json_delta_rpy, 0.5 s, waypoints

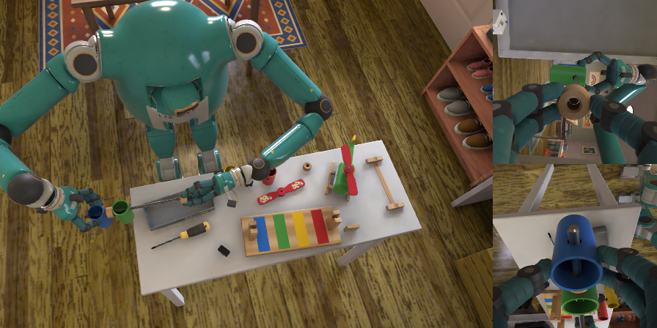R 439 -282 216, 2 38 -93, -100 3 0, 36, tips 0 -27 145, 12 26 146, -12 26 146. L 439 -25 204, 18 -98 -4, 0 -5 100, 22, tips 0 21 145, 12 -18 146, -12 -18 146. Base. Camera 853 -1 1238, -42 15 -90, 23 97 6

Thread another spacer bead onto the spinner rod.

{"right": {"position": {"x": -0.1, "y": 0.0, "z": 0.6}, "rotation": {"roll": 0.2, "pitch": 0.0, "yaw": 0.0}, "grip": 0.17, "thumb": {"thumb_x": 0.0, "thumb_y": 34.6, "thumb_z": -15.9}, "index": {"index_x": 0.0, "index_y": -25.4, "index_z": -8.3}, "middle": {"middle_x": 0.0, "middle_y": -27.3, "middle_z": -10.2}}, "left": {"position": {"x": -0.7, "y": -58.0, "z": -0.2}, "rotation": {"roll": 0.2, "pitch": -0.4, "yaw": 0.0}, "grip": 0.05, "thumb": {"thumb_x": 0.0, "thumb_y": -12.5, "thumb_z": -4.4}, "index": {"index_x": 0.0, "index_y": 9.4, "index_z": -3.0}, "middle": {"middle_x": 0.0, "middle_y": 9.6, "middle_z": -3.1}}}
